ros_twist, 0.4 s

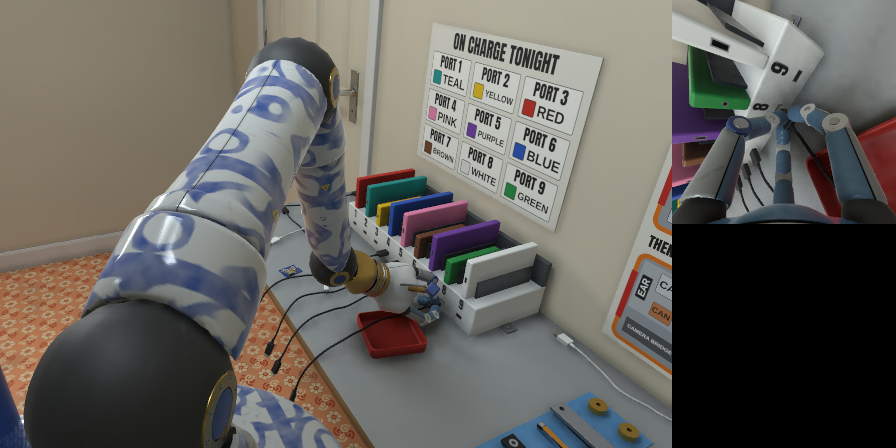R 575 335 810, 83 -1 -56, -56 2 -83, 7, tips 0 -4 144, 12 7 146, -15 7 146. Base. Camera 60 -235 1367, 42 77 -47, 89 -46 4

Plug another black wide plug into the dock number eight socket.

twist: {linear: {x: 0.006, y: -0.002, z: 0.004}, angular: {x: 0.00, y: 0.00, z: 0.00}}
gripper: {position: 0.000}
thumb: {thumb_x: 0.000, thumb_y: 0.000, thumb_z: 0.000}
index: {index_x: 0.000, index_y: 0.000, index_z: 0.000}
middle: {middle_x: 0.000, middle_y: 0.000, middle_z: 0.000}
cmd_vel: {linear: {x: 0.000, y: 0.000}, angular: {z: 0.000}}
